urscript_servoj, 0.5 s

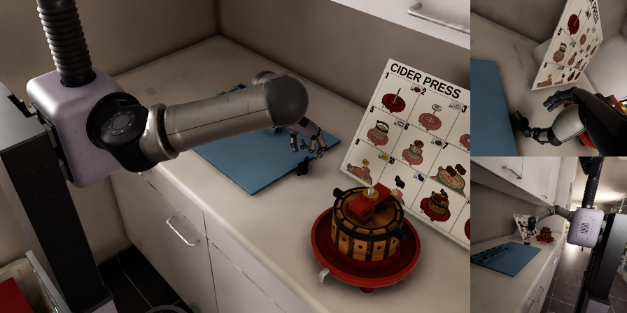R joints 111 42 52 111 -112 -87 133, 490 -195 75, 0 0 -100, 45 -89 0, 42, tips 13 12 104, 20 66 105, 5 67 105, -8 34 56. Torso joints 847. Base. Camera -231 -887 868, 46 63 -63, 78 -63 -7
servoj([1.9413, 0.7388, 0.9141, 1.9317, -1.9576, -1.5217, 2.3173])
rq_move(123)
set_thumb([0.013, 0.012, 0.104])
set_index([0.020, 0.066, 0.105])
set_middle([0.005, 0.067, 0.105])
set_ring([-0.008, 0.034, 0.056])
set_torso([0.847])
set_base([0.000, 0.000, 0.0000])

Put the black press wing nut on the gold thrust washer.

servoj([1.8732, 0.6591, 0.9255, 1.8555, -1.9118, -1.5447, 2.4358])
